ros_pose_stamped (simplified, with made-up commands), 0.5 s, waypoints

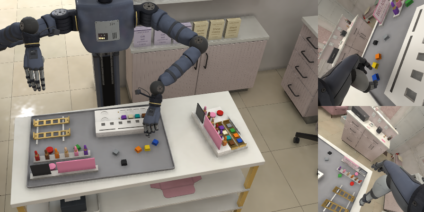R 502 -325 409, 0 0 -100, 100 0 0, 96, tips 15 -12 123, 21 106 124, 4 106 125, -13 107 122, -28 104 102. L 589 140 68, 15 14 -98, -80 59 -4, 23, tips 15 -20 124, 15 -73 126, 7 -43 74, -10 -40 66, -21 -39 59. Base. Camera 1764 -155 1468, -68 19 -71, 22 97 5
right_pose: {position: {x: 0.5022, y: -0.3253, z: 0.4090}, orientation: {x: 0.707, y: 0.707, z: 0.000, w: 0.000}}
right_gripper: {position: 0.0960}
right_thumb: {thumb_x: 0.0149, thumb_y: -0.0120, thumb_z: 0.1231}
right_index: {index_x: 0.0211, index_y: 0.1056, index_z: 0.1242}
right_middle: {middle_x: 0.0039, middle_y: 0.1063, middle_z: 0.1253}
right_ring: {ring_x: -0.0125, ring_y: 0.1067, ring_z: 0.1216}
right_little: {little_x: -0.0281, little_y: 0.1044, little_z: 0.1022}
left_pose: {position: {x: 0.5894, y: 0.1400, z: 0.0679}, orientation: {x: -0.451, y: 0.887, z: 0.026, w: 0.100}}
left_gripper: {position: 0.0231}
left_thumb: {thumb_x: 0.0150, thumb_y: -0.0203, thumb_z: 0.1240}
left_index: {index_x: 0.0152, index_y: -0.0735, index_z: 0.1257}
left_middle: {middle_x: 0.0065, middle_y: -0.0434, middle_z: 0.0737}
left_ring: {ring_x: -0.0099, ring_y: -0.0405, ring_z: 0.0658}
left_little: {little_x: -0.0212, little_y: -0.0392, little_z: 0.0593}
base: {forward: 0.0000, left: 0.0000, turn_left: 0.000}

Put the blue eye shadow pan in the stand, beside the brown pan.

right_pose: {position: {x: 0.5022, y: -0.3252, z: 0.4091}, orientation: {x: 0.707, y: 0.707, z: 0.000, w: 0.000}}
left_pose: {position: {x: 0.6149, y: 0.1581, z: 0.0409}, orientation: {x: -0.408, y: 0.904, z: 0.056, w: 0.118}}
left_gripper: {position: 0.0234}
left_thumb: {thumb_x: 0.0148, thumb_y: -0.0201, thumb_z: 0.1240}
left_index: {index_x: 0.0151, index_y: -0.0738, index_z: 0.1257}
left_middle: {middle_x: 0.0065, middle_y: -0.0435, middle_z: 0.0739}
left_ring: {ring_x: -0.0099, ring_y: -0.0405, ring_z: 0.0659}
left_little: {little_x: -0.0209, little_y: -0.0393, little_z: 0.0593}
